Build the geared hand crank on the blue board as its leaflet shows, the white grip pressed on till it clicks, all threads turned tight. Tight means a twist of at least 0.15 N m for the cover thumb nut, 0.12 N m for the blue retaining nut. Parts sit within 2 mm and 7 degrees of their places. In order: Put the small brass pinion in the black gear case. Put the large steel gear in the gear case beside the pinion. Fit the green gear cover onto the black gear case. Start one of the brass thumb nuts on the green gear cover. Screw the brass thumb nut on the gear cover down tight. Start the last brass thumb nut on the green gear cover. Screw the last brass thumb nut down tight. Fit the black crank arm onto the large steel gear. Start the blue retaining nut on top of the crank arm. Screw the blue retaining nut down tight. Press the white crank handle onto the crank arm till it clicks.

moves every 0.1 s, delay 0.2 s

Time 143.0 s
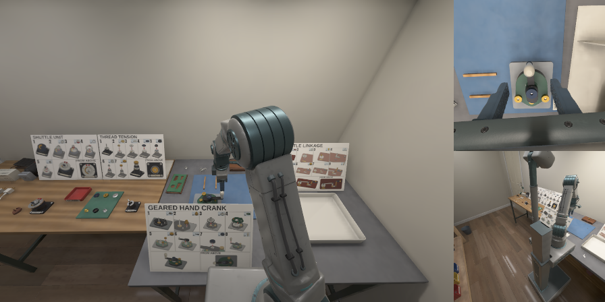C539 R496654370500600500507500400060e517539306

done
